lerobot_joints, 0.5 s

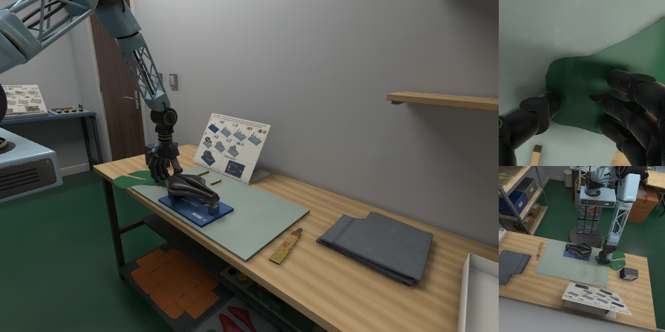R joints -20 51 -9 108 20 23 -98, 663 145 36, -1 1 -100, -7 100 1, 44, tips 0 -35 175, 30 34 178, 0 33 178, -30 33 178. Torso joints 583. Base. Camera -36 -726 514, 79 50 -36, 55 -84 4
{"j1.pos": -20.4, "j2.pos": 51.1, "j3.pos": -9.0, "j4.pos": 107.9, "j5.pos": 20.0, "j6.pos": 22.9, "j7.pos": -98.1, "grip.pos": 29, "thumb_x.pos": 0.0, "thumb_y.pos": -34.5, "thumb_z.pos": 175.3, "index_x.pos": 30.3, "index_y.pos": 34.4, "index_z.pos": 178.3, "middle_x.pos": 0.0, "middle_y.pos": 33.2, "middle_z.pos": 178.1, "ring_x.pos": -30.3, "ring_y.pos": 32.6, "ring_z.pos": 177.9, "t1.pos": 582.5, "forward.pos": 0.0, "left.pos": 0.0, "turn_left.pos": 0.0}

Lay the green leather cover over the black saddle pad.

{"j1.pos": -19.3, "j2.pos": 51.5, "j3.pos": -8.6, "j4.pos": 107.9, "j5.pos": 19.8, "j6.pos": 22.5, "j7.pos": -98.8, "grip.pos": 16, "thumb_x.pos": 0.0, "thumb_y.pos": -24.2, "thumb_z.pos": 174.0, "index_x.pos": 30.3, "index_y.pos": 26.9, "index_z.pos": 177.0, "middle_x.pos": 0.0, "middle_y.pos": 25.2, "middle_z.pos": 177.1, "ring_x.pos": -30.3, "ring_y.pos": 24.9, "ring_z.pos": 177.0, "t1.pos": 582.1, "forward.pos": 0.0, "left.pos": 0.0, "turn_left.pos": 0.0}
